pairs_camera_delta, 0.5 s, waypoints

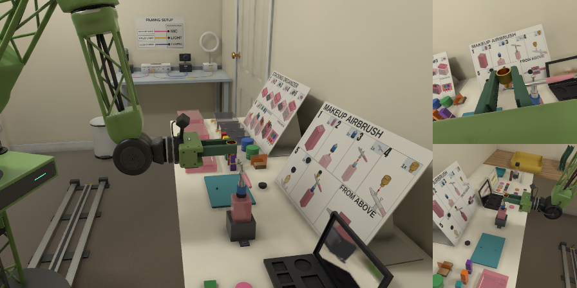R 48 5 788, 99 -6 15, 16 36 -92, 25. Base. Camera 515, 0 -93 -37

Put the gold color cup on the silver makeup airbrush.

position x=+19 y=+7 z=-15 rotation rx=-0.1 ry=+0.0 rz=+0.0 grip=-25 | base forward=+0 left=+0 turn_left=+0.0
